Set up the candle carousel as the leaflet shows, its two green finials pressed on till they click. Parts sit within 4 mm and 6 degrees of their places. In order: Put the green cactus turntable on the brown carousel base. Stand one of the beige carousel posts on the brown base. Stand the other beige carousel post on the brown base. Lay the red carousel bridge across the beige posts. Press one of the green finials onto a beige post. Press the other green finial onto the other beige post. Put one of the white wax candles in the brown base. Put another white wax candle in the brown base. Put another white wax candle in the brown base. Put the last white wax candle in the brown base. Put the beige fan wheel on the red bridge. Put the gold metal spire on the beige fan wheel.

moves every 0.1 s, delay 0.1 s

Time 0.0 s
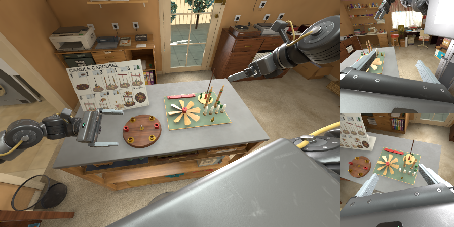C551 R570568358465573559581492558110e648525290 L456598312600507504502529404110e361587247 E477551

hold
R500498500 L500498500
R500492500e500492500 L500492500e500492500
R500484500e500484500 L500484500e500484500
R500477499e500478500 L500477499e500478500
R500472499e499474499 L500473499e499476500
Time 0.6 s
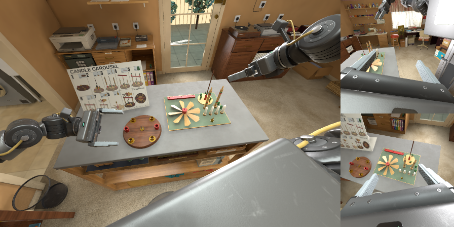C551 R570568358465573559581492557110e648524289 L456597312600507504502529404110e361585247 E477551

R500474500e499475499 L500474500e499476500
R500477500e500477500 L499477500e500478500
R500479500e500478500 L500478500e500478500
R500477500e500477500 L500477500e500478500
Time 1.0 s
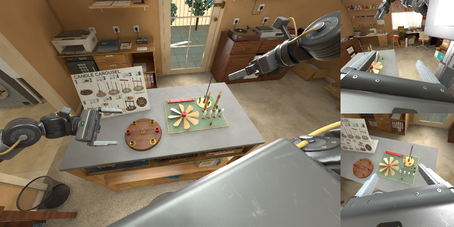C551 R570567358465573559581492557110e647524289 L456596313600507504502529404110e361586247 E477551

R500477500e500477500 L500477500e500477500
R500477500e500477500 L500478499e500477500
R500478500e500478501 L500478500e500478500
R500480500e500480501 L500480500e500478500
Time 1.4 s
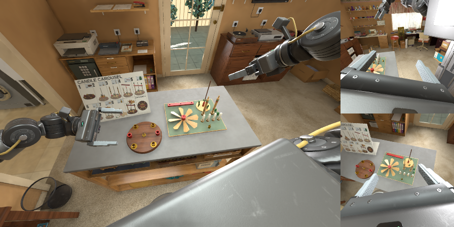C551 R570567358465573559581492558110e647524289 L456596312600507504502529404110e361586247 E477551

R500486500e501485502 L500486500e501482500
Le501490500
hold
hold
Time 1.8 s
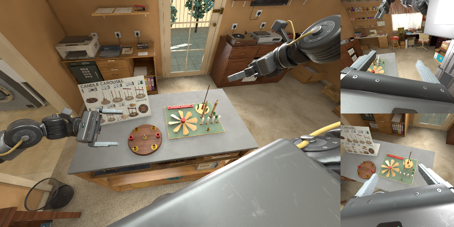C551 R570569358465573559581492558110e648526290 L456598312600507504502529404110e361587247 E477551

hold
hold
hold
B500500502
B500500507
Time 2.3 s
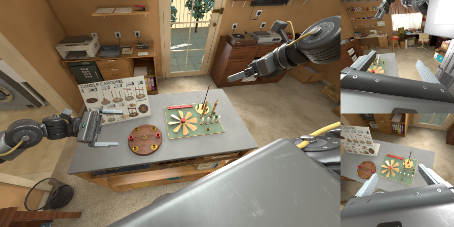C551 R570568358465573559581492557110e648525290 L456598312600507504502529404110e361587247 E477551

B500500516
B500500525
R497499500 B500500533
B500500541
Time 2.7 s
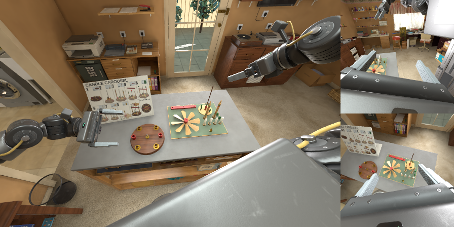C551 R570569358465573559581493558110e647525289 L456598312600507504501529404110e361587247 E477551

L498500499 B500500548
B500500555
B500500562
R499500500 B500500567
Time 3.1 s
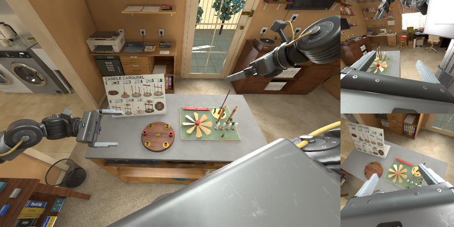C551 R569568358465573559581493558110e647525290 L456598312600507504502529404110e361587247 E477551

B500500571
B500500575
B500500578
B500500581
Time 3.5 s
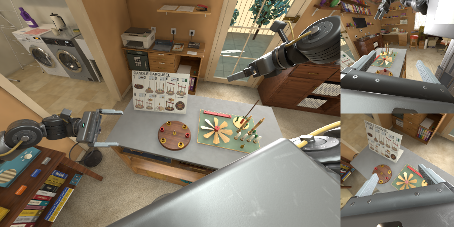C551 R569569358465573559581493558110e645525294 L456598312600507504502529404110e361587242 E477551

L499499499 B500500582
B500500583
B500500582
B500500581
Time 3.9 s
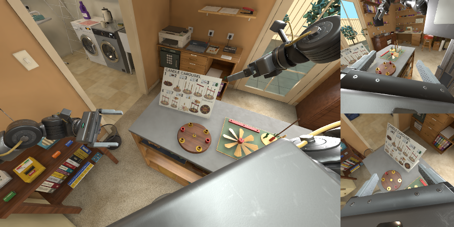C551 R569568358465573559581493558110e647525290 L456598312600507504502529404110e361587246 E477551

B500500580
B500500577
B500500573
L501500500 B500500569
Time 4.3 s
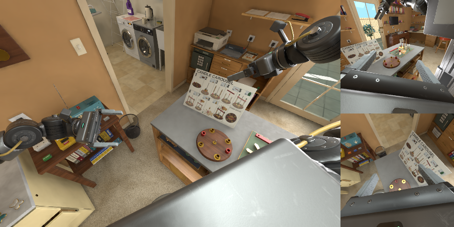C551 R569568358465573559581492558110e647525290 L456598312600507504502529404110e361587246 E477551

B500500564
B500500556
B500500550
R501500499 B500500544
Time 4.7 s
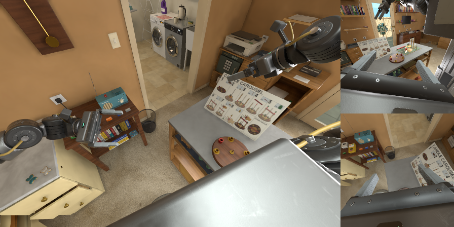C551 R569568358465573559581492557110e646525292 L456598312600507504502529404110e361587244 E477551

B500500537
B500500528
L501500500 B500500520
R501500500 B500500511
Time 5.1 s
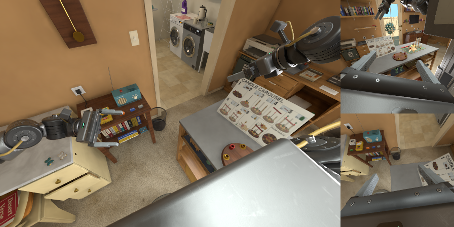C551 R569568358465573559581492557110e647525291 L456598312600507504502529404110e361587246 E477551

R502500499 L502499500 B498500504
B490500500
B478500499
R502498496 B465500499
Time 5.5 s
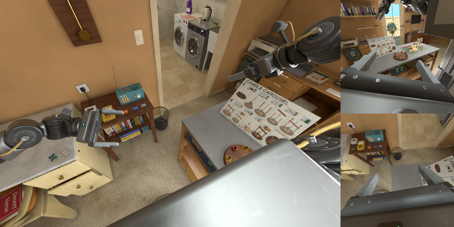C551 R570569357465573559581493557110e648525288 L456598312600507504502528404110e362587246 E477551

L502498494 B453500500
B445500500
B440500500
B437500500
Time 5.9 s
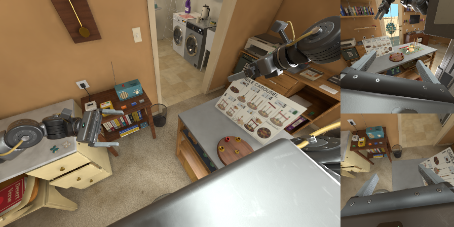C551 R570568358465573559581492558110e648525290 L456598312600507504501529404110e362587247 E477551

B438500500
B441500500
B448500500
B457500500
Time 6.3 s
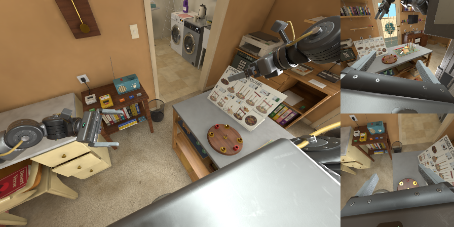C551 R570568358465573559581492557110e647525290 L456598313600507504502529404110e361587247 E477551

B469500500
B481500500
B493500498
B500500490
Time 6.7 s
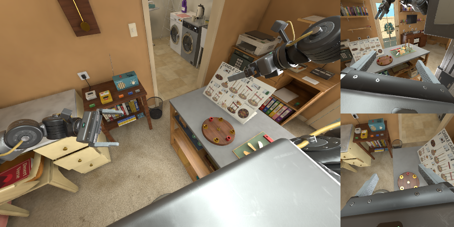C550 R570568358465573559581492557110e647525291 L456598313600507504502529404110e361587248 E477551

B501500477
R501500500 B500500464
B500500452
R505499496 L504498498 B500500441
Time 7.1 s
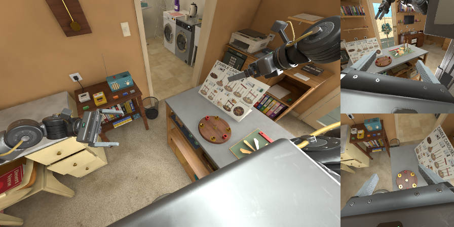C551 R570568358465573559581492557110e650525286 L456598312600507504502528404110e363587249 E477551

B500500433
B500500428
R499500501 L500501501 B500500425
B500500424
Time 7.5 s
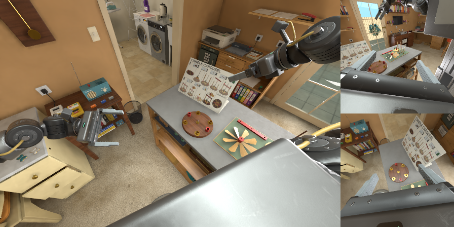C551 R570569358465573559581493557110e648526289 L456598313600507504502529404110e361587247 E477551

B500500425
B500500430
B500500437
L498500500 B500500444
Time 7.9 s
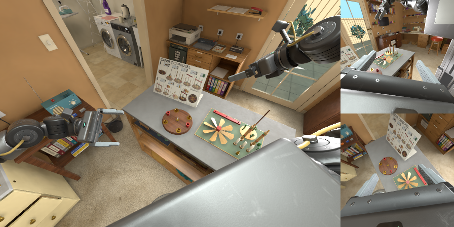C551 R570568358465573559581493558110e648526289 L457598313600507504501529404110e361587247 E477551

B500500454
R498500500 B500500467
R498500500 L499500499 B500500481
L499500499
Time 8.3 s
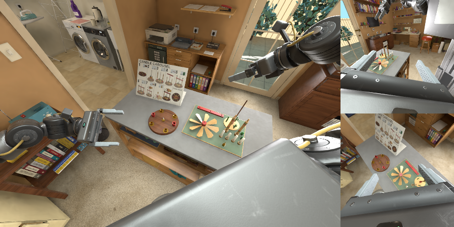C551 R570568358465573559581493558110e648526289 L456598313600507504501529404110e362587248 E477551

R498500500 L498500499
hold
hold
hold
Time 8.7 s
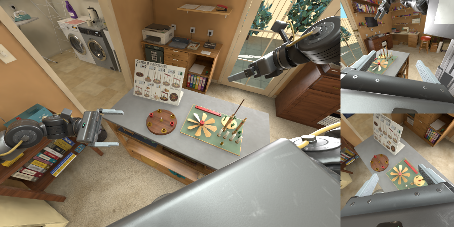C551 R570568358465573559581492558110e648525290 L456598312600507504502529404110e362587247 E477551

hold
E496500
E478499
E453498
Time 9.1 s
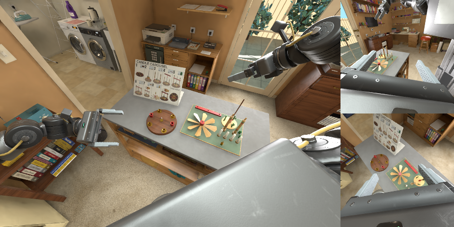C551 R569569358465573559581492558110e647525290 L456598312600507504502529404110e361587246 E477551

E436497
E440497
hold
hold
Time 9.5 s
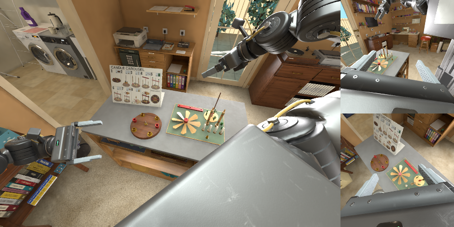C550 R537569370452573549565492576110e629526323 L438598298596507528525529407110e362587212 E463550

hold
hold
hold
hold
hold
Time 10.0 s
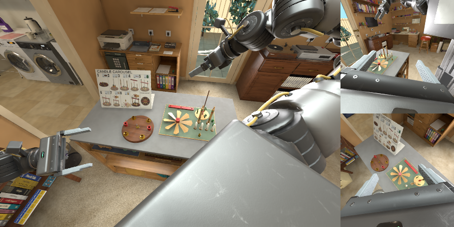C550 R531569371450573547562492578110e626526328 L435598296595507532528529408110e363587206 E461550

hold
R500500501
R501502503499501501500
R502503507499502502500
R504505510498502502500
R505507513498502503500
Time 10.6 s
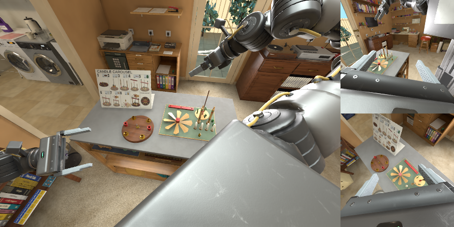C550 R532570373450573547563494577110e626527328 L435598296595507532529529409110e363587206 E461550

R506510515497503503500
R506512518497504503500e502514503
R507515520497504503500e501517504
R506518521497504503500e501522506
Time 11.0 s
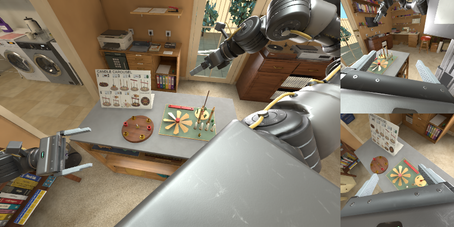C550 R535575381448573545567501574110e627534329 L435598296595507532529529409110e363587206 E461550

R506522522496504503500e499521507
R505525523496504502500e497520509
R505527524496503501500e496519510
R504529523497503500500e494518511
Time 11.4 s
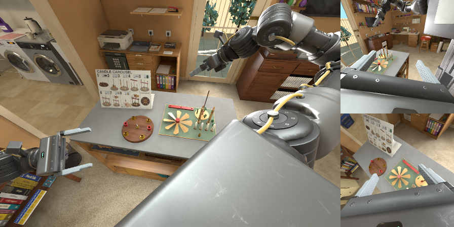C550 R536583389448573544570507571110e627541331 L435598296595507532529529409110e363587206 E461550

R503529523497503499500e493518513
R502531521497502498500e493516513
R503530520498502497500e491513513
R504529519498501496500e491510513
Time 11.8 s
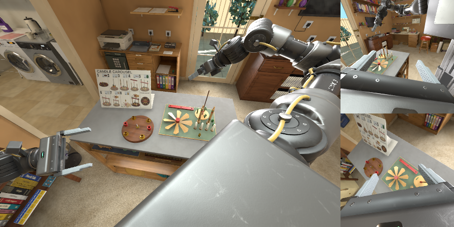C550 R537595398451576542572509569110e624548336 L435598296595507532529529409110e363587206 E461550

R504527517499501495500e490508513
R504525516499501495500e491506511
R504522514500501495500
R506518513500500495500
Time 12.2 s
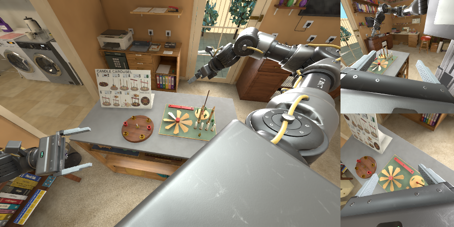C550 R539607406457580541574505567110e619551342 L435598296595507532529529409110e363587206 E461550

R506516511500500495500
R505512509500500496500
R504509506500500497500
R503506504
